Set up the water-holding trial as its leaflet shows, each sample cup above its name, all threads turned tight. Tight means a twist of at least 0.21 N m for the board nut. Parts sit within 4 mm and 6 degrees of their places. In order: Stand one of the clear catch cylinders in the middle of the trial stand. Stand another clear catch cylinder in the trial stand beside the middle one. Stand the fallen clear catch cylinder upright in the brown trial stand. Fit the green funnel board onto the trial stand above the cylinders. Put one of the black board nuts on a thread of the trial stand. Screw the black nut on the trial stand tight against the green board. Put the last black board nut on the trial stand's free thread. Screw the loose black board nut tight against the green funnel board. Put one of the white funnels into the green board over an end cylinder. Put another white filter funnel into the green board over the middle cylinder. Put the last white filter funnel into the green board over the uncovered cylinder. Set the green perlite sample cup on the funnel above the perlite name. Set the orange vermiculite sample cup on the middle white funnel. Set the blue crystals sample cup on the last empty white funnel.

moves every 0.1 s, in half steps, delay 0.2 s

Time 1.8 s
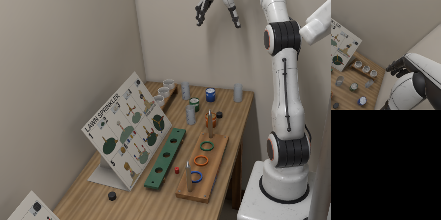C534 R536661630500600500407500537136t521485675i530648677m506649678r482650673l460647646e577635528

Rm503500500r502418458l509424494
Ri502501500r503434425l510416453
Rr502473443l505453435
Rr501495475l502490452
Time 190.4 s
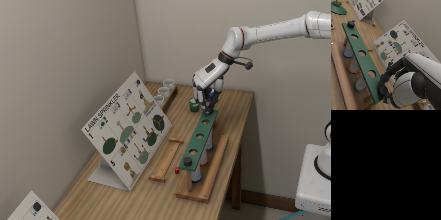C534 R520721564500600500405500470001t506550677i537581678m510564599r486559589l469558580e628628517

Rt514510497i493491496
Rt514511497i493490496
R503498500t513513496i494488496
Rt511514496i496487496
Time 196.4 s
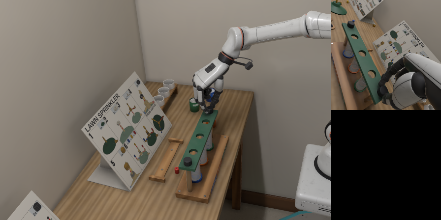C534 R520721564500600500405500470003t507549677i534582678m510564599r486559589l469558580e628628517

Rt515512496i494489495
Rt513513496i495488496
Rt511514496
Rt505498500i498502500
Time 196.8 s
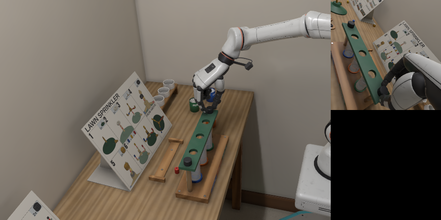C534 R520721564500600500405500470009t516545676i525587678m510564599r486559589l469558580e628628517

Rt504495500i500504500
Rt501496500i501504500
Rt494499500i506502500
Rt486503500i512498500
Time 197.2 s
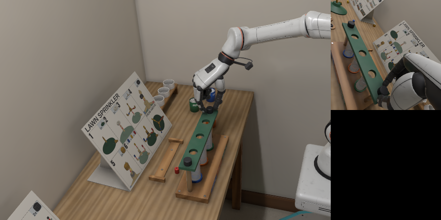C534 R520721564500600500405500470015t521540676i523591678m510564599r486559589l469558580e628628517

Rt483508500i515493500
Rt488509500i511491500
Rt497509500i503491499
Rt506511499i496489497
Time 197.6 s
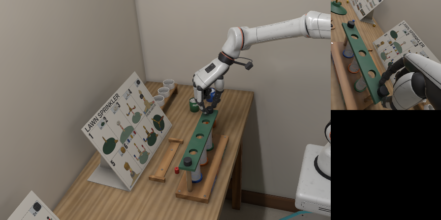C534 R521721564500600500405500470008t504545677i538586678m510564599r486559589l469558580e628628517

Rt511513498i494487496
Rt512508499i495491497
hold
Rt512507499i494492497
Rt514508498i494492496
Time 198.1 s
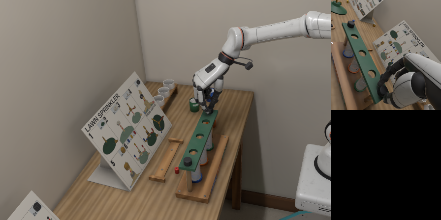C534 R521721564500600500405500470000t505552676i538580678m510564599r486559589l469558580e628628517

Rt515508498i493492496
Rt517509497i493491496
Rt517509497i493490496
Rt517510497i494489496
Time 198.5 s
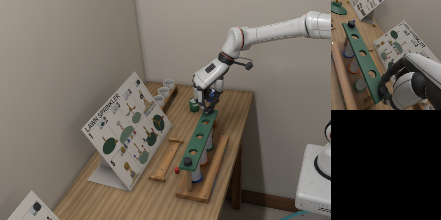C534 R520721564500600500405500469003t507549676i532584678m510564599r486559589l469558580e628628517

Rt515513497
Rt509513497
Rt508506498i499495498
Rt507497500i498504500
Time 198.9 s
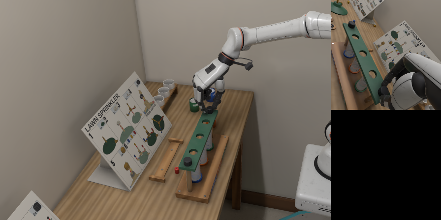C534 R521721563500600500405500469009t514545676i524586678m510564599r486559589l469558580e628628517

Rt507495500i498506500
Rt503497500
hold
hold
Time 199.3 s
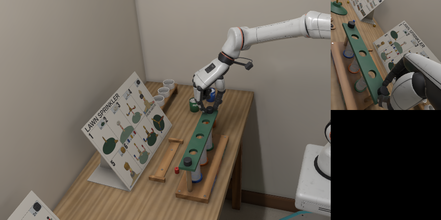C534 R520721564500600500405500469015t521541676i522591678m510564599r486559589l469558580e628628517

hold
Rm500500501
Rm499500503r500498504l501498503
Rm499500503r500498505l501498504
Ri499500500m499500503l501498504
R503502500
R503504500m500499502
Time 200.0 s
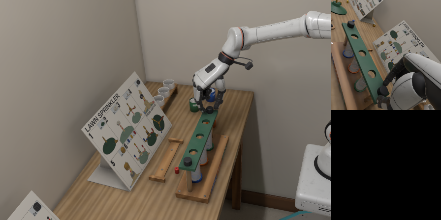C534 R521721564500600500405500470017t522540676i522593678m509564601r486557592l470556582e628628517

R500506500m500499502
R500504500
R501504499m500499501
R503498500
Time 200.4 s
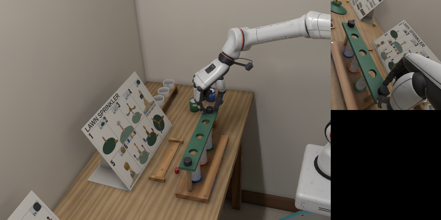C534 R520722564500600500405500470016t522540676i521592678m509562604r486557594l470555584e628628517

Ri500501500m500500501
hold
hold
hold
Rm499500500
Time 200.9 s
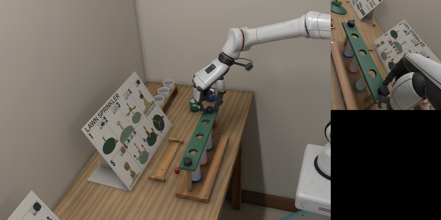C534 R521722564500600500405500470016t522540676i522593678m509562605r486557594l470555584e628628517

hold
R501494499
hold
Ri501500500
hold
R501498501m499500500
hold
Rt500504501i500496500
